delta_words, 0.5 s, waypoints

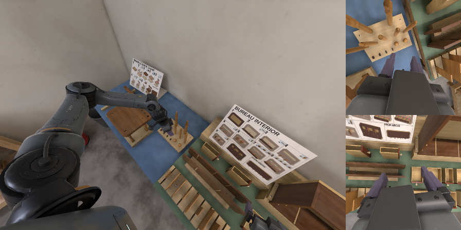R 352 611 -75, 45 80 39, 81 -18 -56, 94. L -14 748 355, 33 94 -7, 20 -14 -97, 44. Base. Head 46 57. Camera 997, 0 84 54, 100 0 0

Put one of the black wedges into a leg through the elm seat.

R right 0 L left 76 up 32 away 85 tipaway 1 ccw 31 tipleft 16 B500500500 E500500
